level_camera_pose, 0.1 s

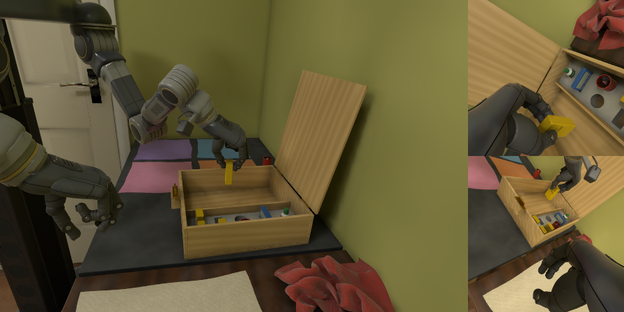R -218 286 344, 0 100 0, 76 0 65, 23, tips 16 28 125, 24 66 125, 7 66 125, -10 41 66, -21 39 59. L 4 299 626, 1 95 30, -100 0 3, 13, tips 15 -33 124, 23 -62 125, 6 -61 125, -10 -42 56, -22 -42 51. Base. Camera 469, 2 40 92, 100 -5 0
R445571336500600500576500565023t500500500i500500500m500500500r500500500l500500500 L501575407501595530400500503013t500500500i500500500m500500500r500500500l500500500 B500500500

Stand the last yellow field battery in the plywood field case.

L499575399498596530401501490001t500487496i499506499m500507497l501500500
